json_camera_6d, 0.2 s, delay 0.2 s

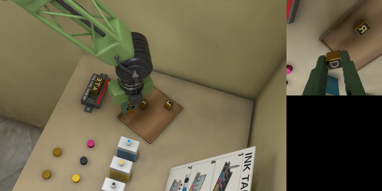R -41 40 1021, -6 54 84, 91 -31 27, 23. Camera 948, 9 -54 -84
{"arm": {"position": [-0.041, 0.040, 1.021], "rotation": [-0.408, -0.784, 0.468, 0.911, -0.313, 0.268], "gripper": 0.023}}

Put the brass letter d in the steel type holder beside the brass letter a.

{"arm": {"position": [-0.068, 0.026, 1.025], "rotation": [-0.892, -0.410, 0.192, 0.448, -0.740, 0.501], "gripper": 0.015}}
